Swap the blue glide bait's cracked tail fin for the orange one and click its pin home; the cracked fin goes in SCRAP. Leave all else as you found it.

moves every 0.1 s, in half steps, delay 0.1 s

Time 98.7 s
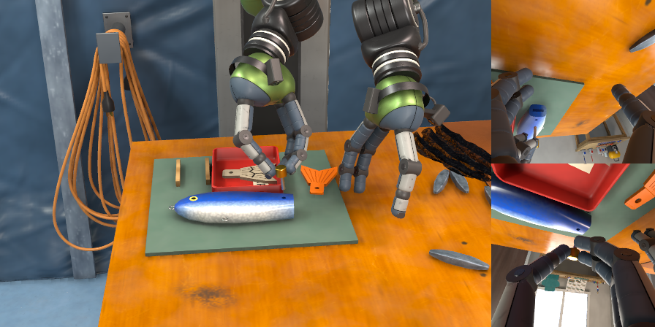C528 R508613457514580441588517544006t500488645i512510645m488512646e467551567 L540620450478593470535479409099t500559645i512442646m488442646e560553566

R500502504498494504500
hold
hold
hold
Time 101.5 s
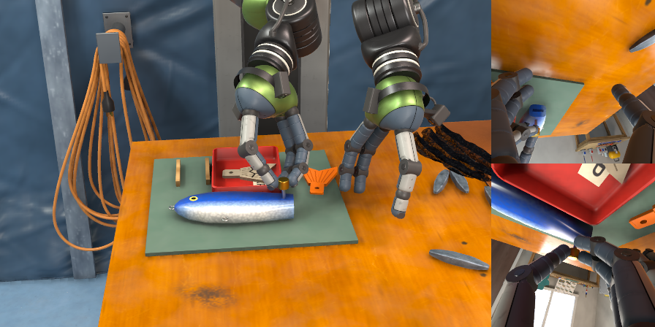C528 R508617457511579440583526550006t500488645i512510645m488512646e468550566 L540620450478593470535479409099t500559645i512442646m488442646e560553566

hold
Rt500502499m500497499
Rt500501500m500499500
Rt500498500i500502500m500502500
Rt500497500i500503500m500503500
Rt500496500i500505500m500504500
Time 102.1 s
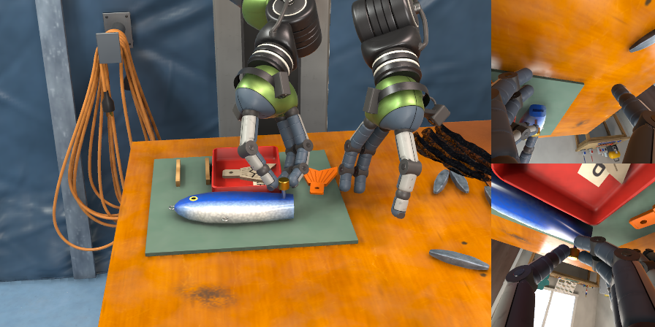C528 R508617457511579440583526550008t500487646i512510645m488513647e468550566 L540620450478593470535479409099t500559645i512442646m488442646e560553566

Rt500492500i500509501m500508500
Rm500506500
Rt500495500i500506501
hold
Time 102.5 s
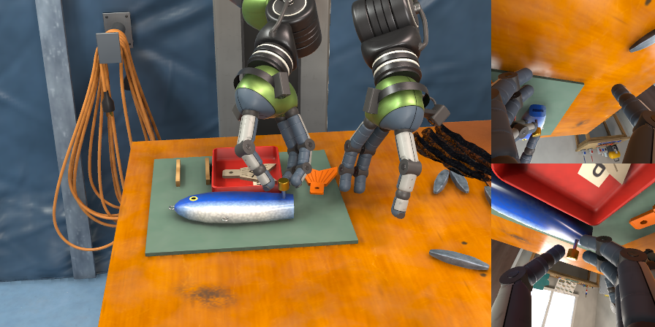C528 R508617457511579440583526550022t500480646i512518646m488520647e468550566 L540620450478593470535479409099t500559645i512442646m488442646e560553566

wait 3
R500496504 Lt500491500i500509500m500509500
R499494506 Lt500488500i500513500m500513500
R499488508 Lt500488500i500512500m500512500
R497484510 Lt500488500i500512500m500512500
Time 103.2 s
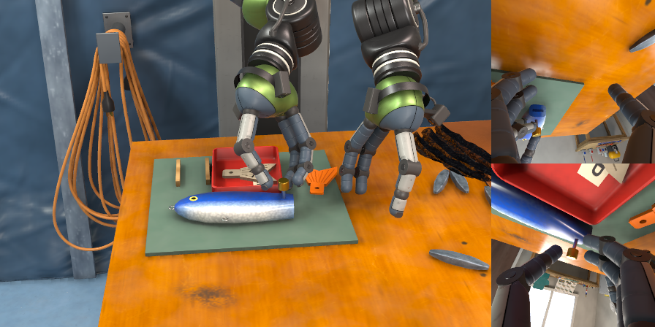C528 R508617457511579440583526550026t500478646i512521646m488521647e468550567 L540620450478593470535479409085t500552646i512449646m488449646e560553566

R496478515 Lt500488500i500512500m500512500
R496472519500502500500 Lt500488500i500512500m500512500
R494468521500506496500 Lt500496500i500503500m500503500
R494468519501512488500 Lt500485497i500512498m500512498
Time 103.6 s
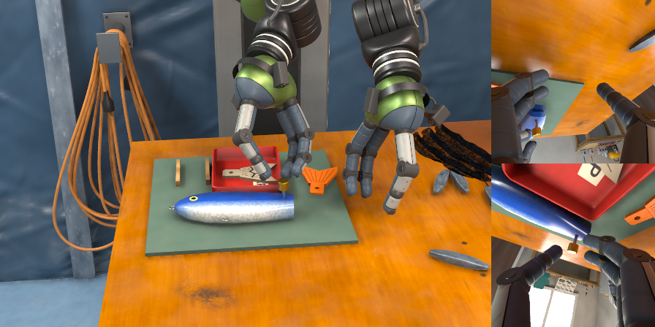C528 R508614459511579440583526550026t500478646i512521646m488521647e466551569 L540620450478593470535479409057t500537646i512464646m488463646e560553566

R491472513503526473500 Lt500499500i500501500m500501500
R491476507507542457500 Lt500487497i500511498m500511498
R488482501511558442500 Lt500503501i500499501m500500501
R490488497514568430500 Lm500499501
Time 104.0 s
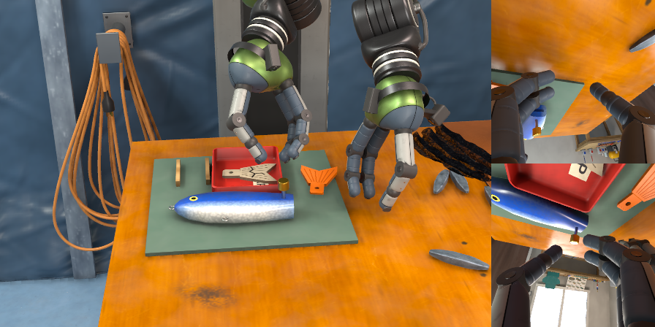C528 R507609462514578439591513538026t500478646i512521646m488521647e465552571 L540620450478593470535479409042t500529644i512470646m488470646e560553566

R487490495517574423500
R487492493519576421500
R487492493523574421500
R487496493525574421500
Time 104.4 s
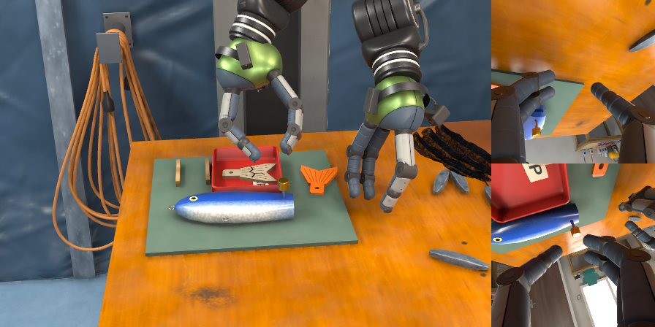C528 R505607461522575438595469496026t500478646i512521646m488521647e464551568 L540620450478593470535479409045t500532645i512469647m488469647e560553566

R487496493527572420500 L497494506500498498500
R487498493529572420500 L492492515502492498500
R487500495531570420500 L483490530505478495500
R489502495533570420500 L477488543511464493500
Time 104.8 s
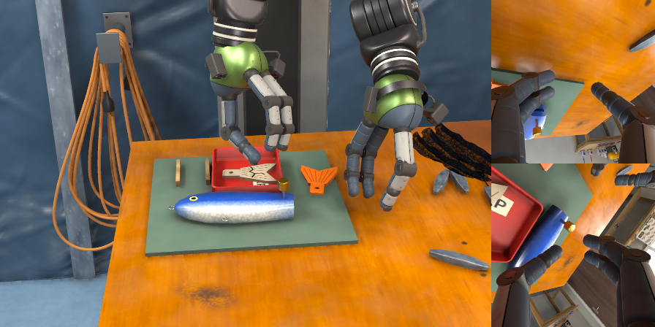C528 R503607459530572437559435453026t500478646i512521646m488521647e462551566 L539619450479593470536479409045t500532645i512469647m488469647e560554567

R489504495535568419500 L472488552513450492500
R489504495537566417500 L470490556515442492500
R487506495539564417500 L471494558517438492500
R487508495543564416500 L471494558519438494500
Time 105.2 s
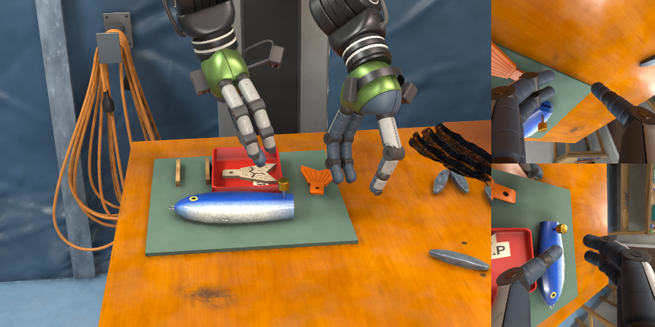C528 R502607458537568437499432426026t500478646i512521646m488521647e459551564 L535618459490596473558483420045t500532645i512469647m488469647e559554568

R489510495545562418500 L470496556520438496500
R489510493547562418500 L470498556520440498500
R489512493547560420500 L471498558520440500500
R489512495549558422500 L471498560523440503500
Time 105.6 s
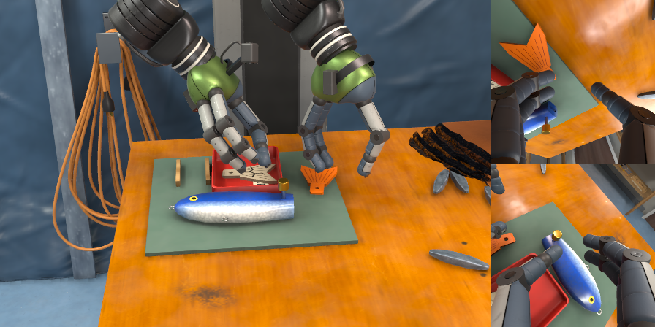C528 R500609457546564438443468425026t500478646i512521646m488521647e455551563 L531617468502598481583488446045t500532645i512469647m488469647e556553564

R491512495548554426500 L473498558521440506500
R492510497542548433500 L474498553521444506500
R494508497534538448500 L479500545517456504500
R496506498524526463500 L486500532512470503500
